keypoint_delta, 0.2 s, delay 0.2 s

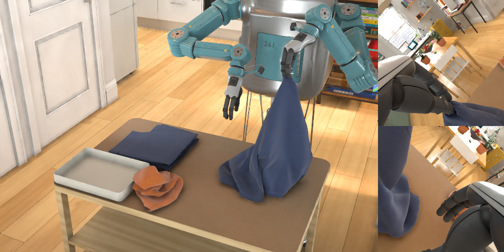R 167 826 1654, 0 100 0, -42 0 -91, 60, tips 15 9 124, 21 84 125, 4 84 126. L 332 609 1515, -15 97 -19, 62 25 75, 0, tips 15 -44 126, 22 -58 126, 4 -54 126. Base. Camera 1829, 0 47 88, 100 0 0

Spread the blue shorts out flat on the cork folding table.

R500500500498501497502501505t500500500i500501500m500500499 L505447500488497489488494490t501483494i499511496m500506497 B500500500
